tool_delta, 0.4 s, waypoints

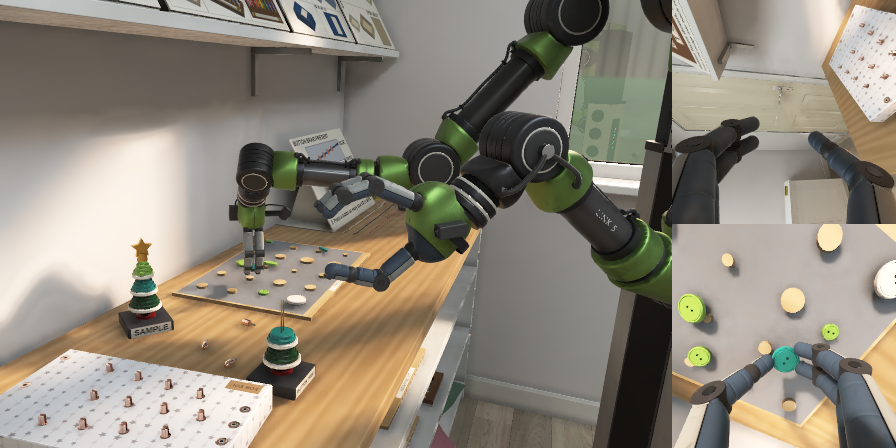R -170 412 1151, 0 100 0, 29 0 -96, 21, tips 0 -19 144, 12 19 147, -12 19 146. L 6 173 570, -96 13 -26, 13 99 3, 53, tips 0 35 145, 12 -35 146, -12 -35 146. Base. Camera 1265, 1 26 96, 100 -4 0

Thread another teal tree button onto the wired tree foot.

R497593469500500461485t500515495i500487496m500487496 L499500500500500500501t500500500i500500500m500500500 B500500500
